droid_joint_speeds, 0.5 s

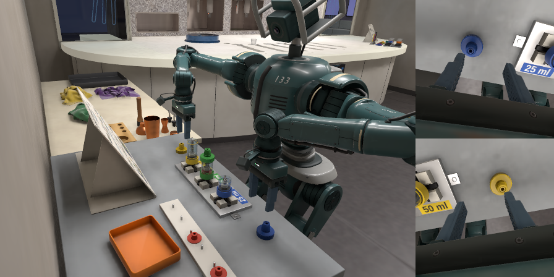R joints 107 68 -108 137 -87 84 -114, 312 -242 99, 0 0 -100, 2 -100 0, 58. L joints 111 68 -113 138 -88 82 69, 306 241 96, 0 0 -100, 1 -100 0, 59. Torso joints 390. Base. Camera 741 735 548, -44 -80 -41, -88 47 3

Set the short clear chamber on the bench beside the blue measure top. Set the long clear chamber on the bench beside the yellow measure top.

[0.18, -0.72, 0.27, -0.25, 0.44, 0.04, 0.44, 0.55, 0.04, -0.79, 0.22, -0.26, 0.31, -0.09, 0.47, 0.54, -0.001, 0.000, 0.000, 0.000]
